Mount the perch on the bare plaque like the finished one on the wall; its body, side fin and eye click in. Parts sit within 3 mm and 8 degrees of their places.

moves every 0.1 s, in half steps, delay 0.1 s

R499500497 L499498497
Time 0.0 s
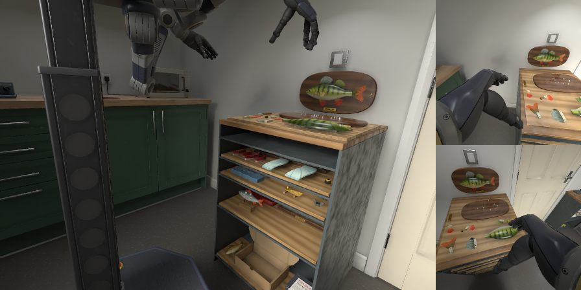C515 R555461429489586550599504515096t515488623i521606624m504606625r487607622l472604602e474441436 L488462516564576489460521411096t515512623i521394624m504394625r487393622l472396602e408497509

Rm500498500
Ri498500500m500481499r500489501l500498501
Ri496500500m500456485r500458494l502476507
R498498496i495500500m502444462r502436467l506446496
Rm502457456r503447447l507438468
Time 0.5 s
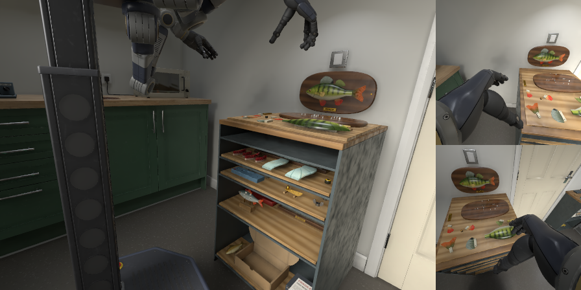C515 R555461429489586550599504515087t515488623i518605624m504574618r487579621l473591608e474441436 L488462516564576489460521411096t515512623i521394624m504394625r487393622l472396602e409497509

Ri498500500m502481467r502476454l504461454
Rr501496475l502487462
Rm500499493l500501484
Rm500500496r500500497l501500495
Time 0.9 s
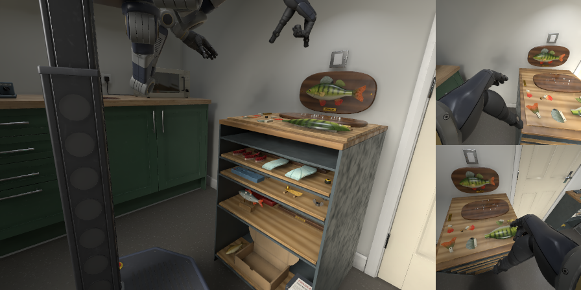C515 R555461429489586550599504515072t515488623i516605624m506544578r490540569l478539563e474441436 L488462516564576489460521411096t515512623i521394624m504394625r487393622l472396602e409497509

Rr500500498e506512502
Rl500500498e518532502
Rr500500499e525544502
Rl500500499
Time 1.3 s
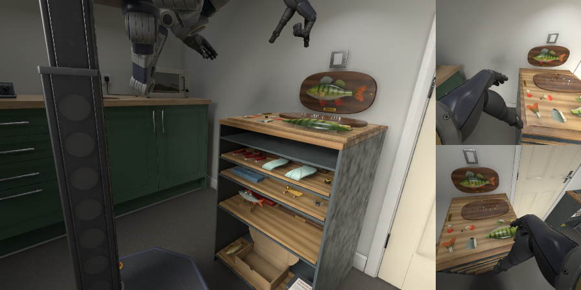C515 R555461429489586550599504515072t515488623i516605624m506544575r490540566l479539560e476444436 L488462516564576489460521411096t515512623i521394624m504394625r487393622l472396602e409497509

hold
Re504508501
hold
hold
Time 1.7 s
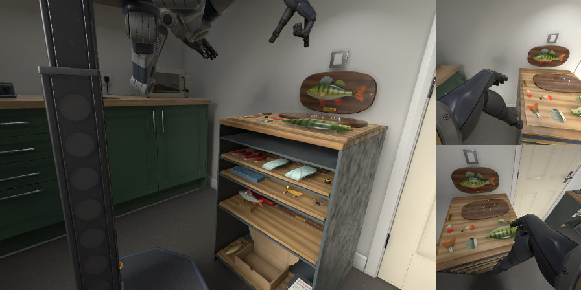C515 R555461429489586550599504515072t515488623i516605624m506544575r490540566l478539560e478449436 L488462516564576489460521411096t515512623i521394624m504394625r487393622l472396602e409497509

hold
B500500501
B501500505
L498498496 B503500513
B504499521
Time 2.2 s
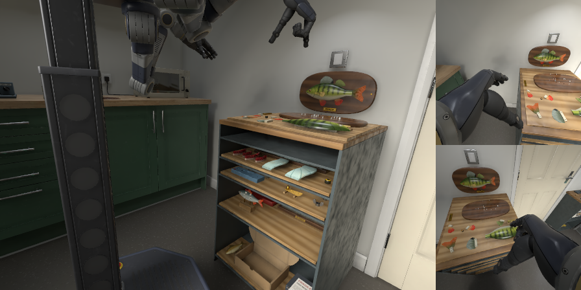C515 R555461431488586550599504516072t515488623i516605624m506544575r490540566l478539560e478449437 L487462516564576489460521410096t515512623i521394624m504394625r487393622l472396602e408497509

B506499528
B507499535
B509499541
B510499548
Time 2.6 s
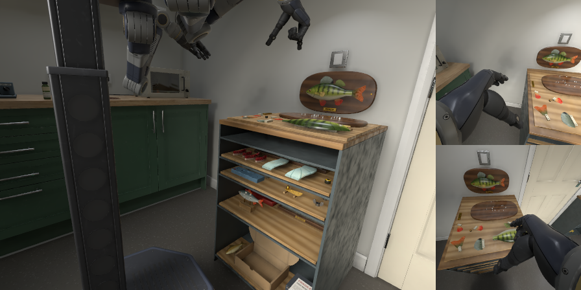C515 R554461443484586548597504525072t515488623i516605624m506544575r490540566l478539560e477449441 L479462521564576495469521407096t515512623i521394624m504394625r487393622l472396602e401497507

B511499554
B512499560
B513498564
B514498569
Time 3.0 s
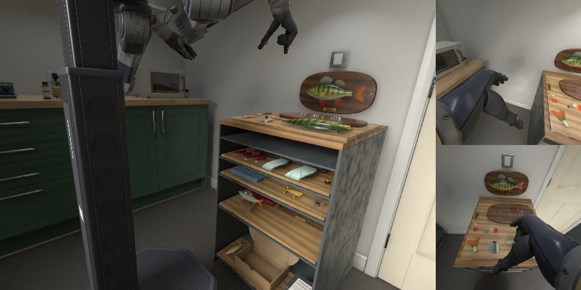C515 R550461464476586545591504541072t515488623i516605624m506544575r490540566l478539560e474449449 L462462529564576507485521403096t515512623i521394624m504394625r487393622l472396602e389497502

B515499573
B516499576
B516498578
B516498581
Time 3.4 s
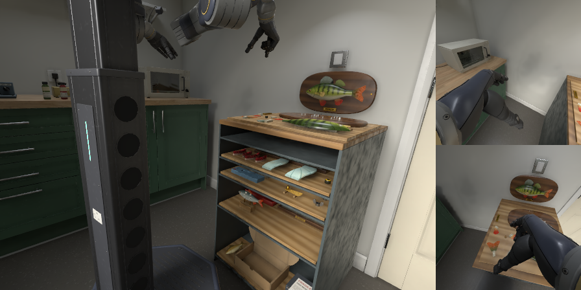C515 R538461491466586538579504561072t515488623i516605624m506544575r490540566l478539560e468449459 L438462534561576521508521402096t515512623i521394624m504394625r487393622l472396602e373497491

B517499582
B517499583
B517498582
B517498582
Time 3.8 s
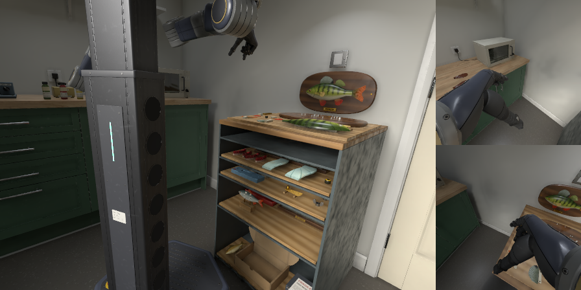C515 R518461517458586528561504579072t515488623i516605624m506544575r490540566l478539560e459449468 L410462533554576536532521407096t515512623i521394624m504394625r487393622l472396602e359497476

B517499580
B516499578
B515498575
B514498572
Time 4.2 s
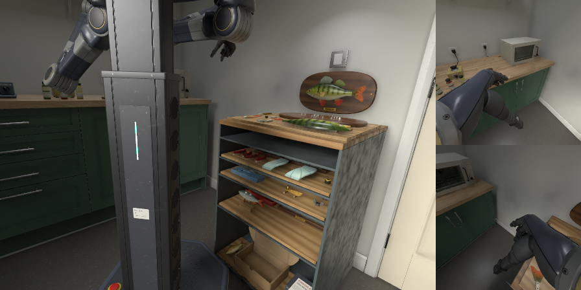C515 R494461537452586517541504591072t515488623i516605624m506544575r490540566l478539560e448449475 L385462527544576547553521418096t515512623i521394624m504394625r487393622l472396602e349497458

B514499567
B513499563
B512499558
B511499552
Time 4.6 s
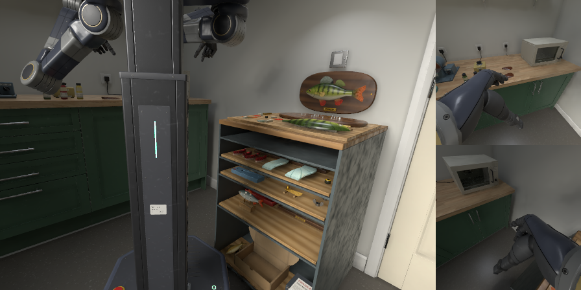C515 R470461548450586507521504598072t515488623i516605624m506544575r490540566l478539560e437449478 L366462516533576555569521430096t515512623i521394624m504394625r487393622l472396602e344497441

B509499545
B508499539
B507499533
B505499526
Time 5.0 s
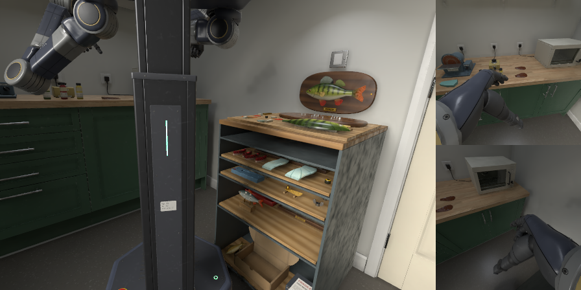C515 R454461552449586501508504600072t515488623i516605624m506544575r490540566l478539560e430449479 L354462507526576559577521440096t515512623i521394624m504394625r487393622l472396602e343497429

B503499518
B502500510
hold
hold
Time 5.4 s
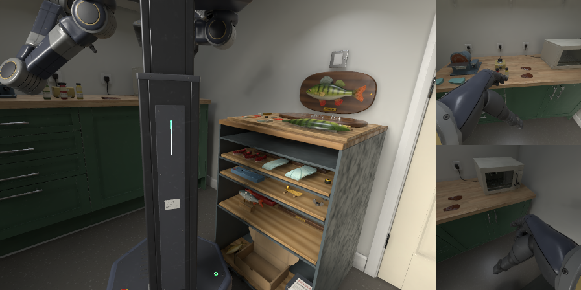C515 R448461553449586498503504600072t515488623i516605624m506544575r490540566l478539560e427449479 L351462503523576561580521444096t515512623i521394624m504394625r487393622l472396602e343497424

hold
hold
R506500499
R512504503499500497500
R525508510501500496500
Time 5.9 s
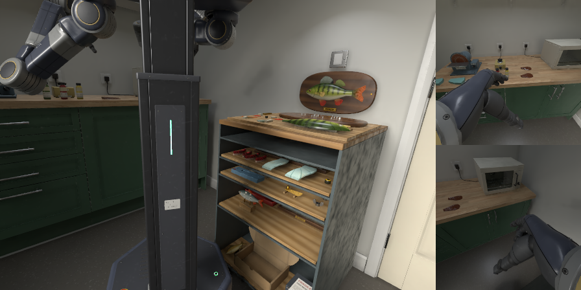C515 R448461553449586498503504600072t515488623i516605624m506544575r490540566l478539560e427449479 L351462503523576560580521444096t515512623i521394624m504394625r487393622l472396602e343497424

R538514516500498493500e508496532
R552520520501496488500e513492542
R566524523500496486500e516494552
R580530525498496484500e524496564
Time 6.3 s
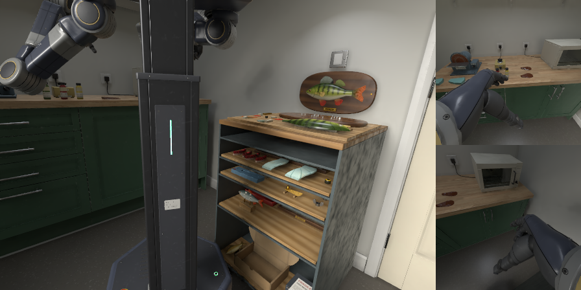C515 R455465557455589497502504600072t515488623i516605624m506544575r490540566l478539560e428448486 L351462503523576560580521444096t515512623i521394624m504394625r487393622l472396602e343497424

R593534524498496484500e528496569
R604536521500494483500e538494576
R613538515498492482500e546490579
R620540508498490482500e553488579
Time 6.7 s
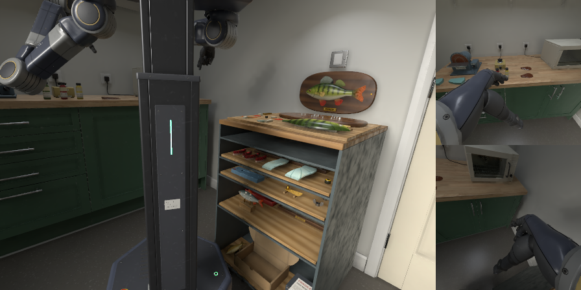C515 R475472563466594495499505600072t515488623i516605624m506544575r490540566l478539560e435447501 L351462503523576560580521444096t515512623i521394624m504394625r487393622l472396602e343497424

R624540502498490482500e565492580
R627540494498490484500e573492578
R628540485500488486500e581490574
R625540476502486487500e590492567
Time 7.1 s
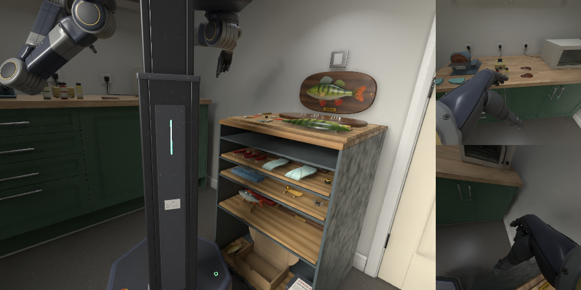C515 R502481563478597491492508599072t515488623i516605624m506544575r490540566l478539560e449444519 L351462503523576560580521444096t515512623i521394624m504394625r487393622l472396602e343497424

R620538468501486488500e592494560
R614536463502486489500e594492551
R607534459505486489500e593490541
R598530458507488490500e590490531
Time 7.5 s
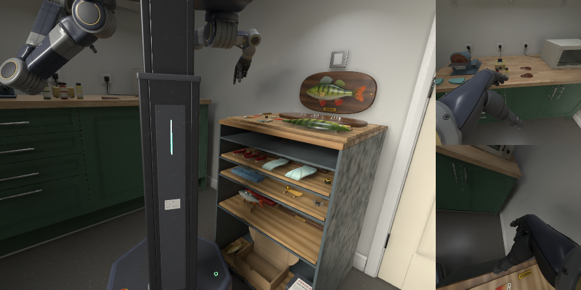C515 R529490557488599490482508598072t515488623i516605624m506544575r490540566l478539560e469442533 L351462503523576560580521444096t515512623i521394624m504394625r487393622l472396602e343497424

R588526455506488492500e585490524
R577524458507488493500e583494517
R566520460507490493500e573496510
R555518462507492493500e562496505
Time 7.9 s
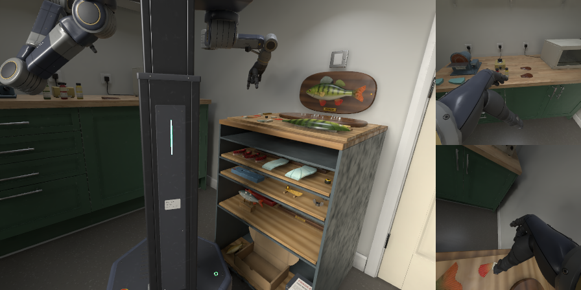C515 R549496548494600494473504596072t515488623i516605624m506544575r490540566l478539560e489440539 L351462503523576560580521444096t515512623i521394624m504394625r487393622l472396602e343497424

R544514467507494493500e549494502
R535510473506496494500e540498501
R525506481504496498500e529498500
R513504487501498498500e518496498
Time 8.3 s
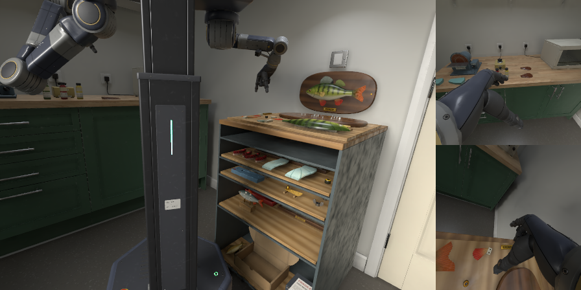C515 R559500542499600499469501595072t515488623i516605624m506544575r490540566l478539560e501439539 L351461503523576560580521444096t515512623i521394624m504394625r487393622l472396602e343497424

R506500494e503496499
R502498497501500498500
hold
R499500497
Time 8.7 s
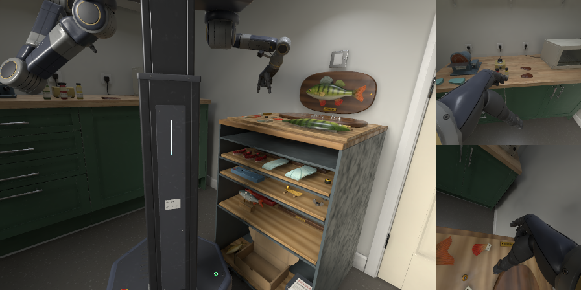C515 R561500540500600500468500595072t515488623i516605624m506544575r490540566l478539560e504439539 L351462504523576560580521444096t515512623i521394624m504394625r487393622l472396602e343497424

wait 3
R499498497
hold
hold
R499502497t500502501i500498501
R501504496t500510501i499490501e501490498
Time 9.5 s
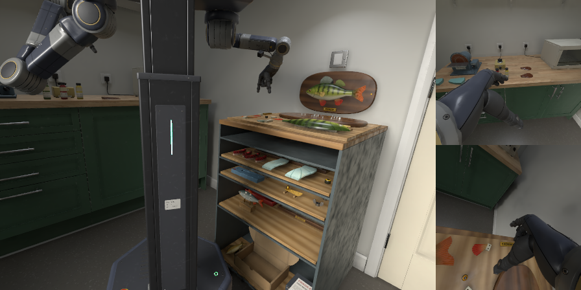C515 R561500540500600500468500595072t515488623i516605624m506544575r490540566l478539560e504439539 L351462503523576560580521444096t515512623i521394624m504394625r487393622l472396602e343497424

R501508496t500512501i499489501e504486498
R502510497t500514501i500487501e504486498
R502514494i500487500e506496499
R502516494i500487500e502504501
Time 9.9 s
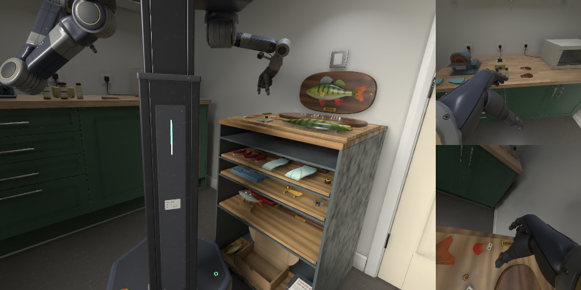C515 R561502540500600500468500595051t515502627i515592625m506544575r490540566l478539560e504436539 L351462503523576560580521444096t515512623i521394624m504394625r487393622l472396602e343497424

R502518494500498500500t500502498i500489500
R502520494t500508499i500488500
R503524492t500510500i500490500
R501526491t500511500i500495500
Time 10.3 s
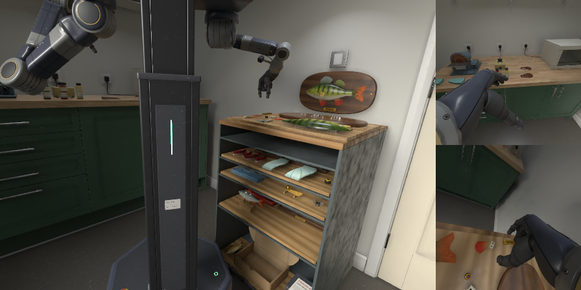C515 R561507539500600500467500594037t515508624i515576626m506544575r490540566l478539560e506438539 L351462503523576560580521444096t515512623i521394624m504394625r487393622l472396602e343497424

R501526491t500511500i500497500
R501526491t500499500
R500524493t501513498i502481496m500500498r500501499l501500499
R502522494t500502500i500499500m500500499r500501500l501500500e504508501
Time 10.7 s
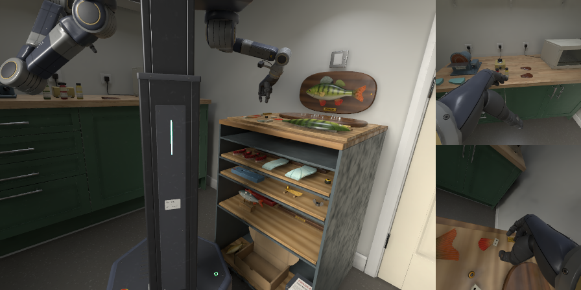C515 R561513537500600500467500594026t515517625i515572625m506544575r490540566l478539560e507442539 L351462503523576560580521444096t515512623i521394624m504394625r487393622l472396602e343497424

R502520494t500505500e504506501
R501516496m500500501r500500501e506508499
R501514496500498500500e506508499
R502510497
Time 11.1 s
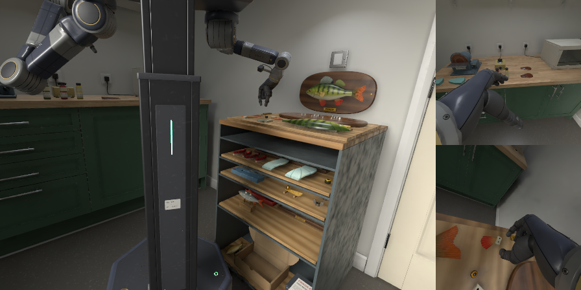C515 R562517537500600500467500594020t515522624i515571625m506544574r490540566l479539560e508444539 L351462503523576560580521444096t515512623i521394624m504394625r487393622l472396602e343497424

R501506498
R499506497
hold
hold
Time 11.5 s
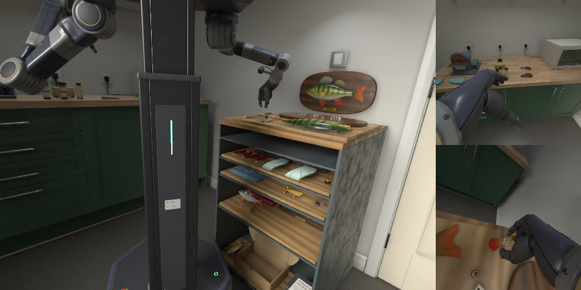C515 R562519536500600500466500594020t515522624i515571626m506544574r490540566l479539560e509445539 L351462503523576560580521444096t515512623i521394624m504394625r487393622l472396602e342497424

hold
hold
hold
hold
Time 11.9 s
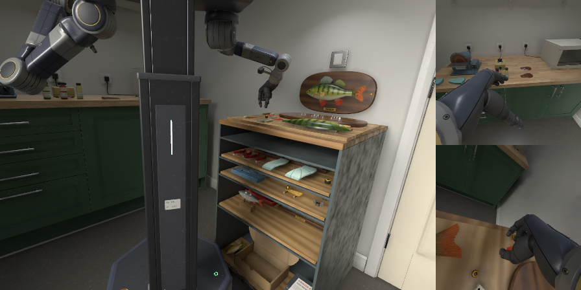C515 R562519536500600500466500594020t515522624i515571626m506544574r490540566l479539560e509445539 L351462503523576560580521444096t515512623i521394624m504394625r487393622l472396602e342497424

hold
R521500512500496500500t500504499i500497499
R544502525500492500500t500511498i501490498m500500498r500500498l500500498
R570506540500488500500t500505499i500495499m500499500r500500499l500500499e557512490
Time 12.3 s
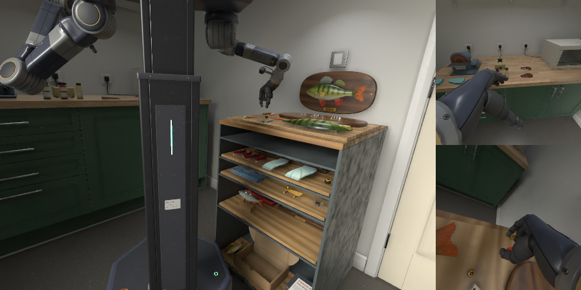C515 R565519538500600500464500593018t516524624i516570625m506544574r490540566l479539560e510446539 L351462503523576560580521444096t515512623i521394624m504394625r487393622l472396602e342497424

R586510548500486500500t501511498i501489498m500500498r500500498l500500498e573514484
R571514538500488500500t500494501i499505501m500500501r500500501l500500501e562516484
R543516522500492500500e541514486
R521510512501496498500e522510493
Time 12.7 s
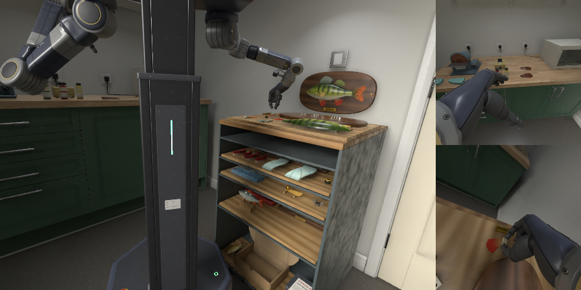C515 R580522547499600499456501590009t516530623i516564624m506543573r490540565l479539559e524449536 L351462504523576560580521444096t515512623i521394624m504394625r487393622l472396602e343497424

R507502504t499496501
R500500500
hold
hold
hold
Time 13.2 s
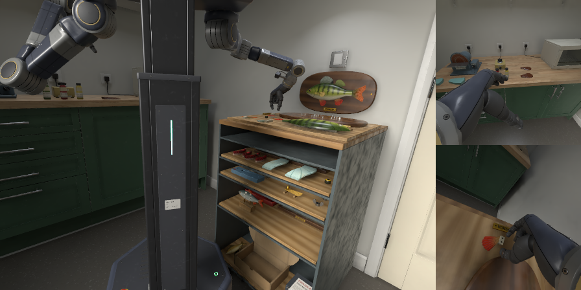C515 R582523549500600499455501589018t515523625i515569625m506544574r490540566l479539560e526450535 L351462504523576560580521444096t515512623i521394624m504394625r487393622l472396602e343497424

hold
R497508505502494501500
R492518512502492501500
R492526512502492501500
R493528510
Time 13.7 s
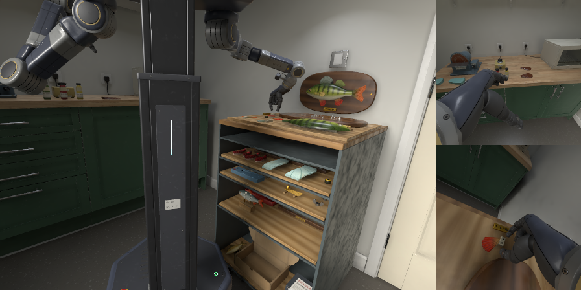C515 R581525550500600500452500588018t515523625i515569625m506544574r490540566l479539560e527452535 L351462503523576560580521444096t515512623i521394624m504394625r487393622l472396602e343497424

R498522503501498498500
R500512500
R499506497
hold
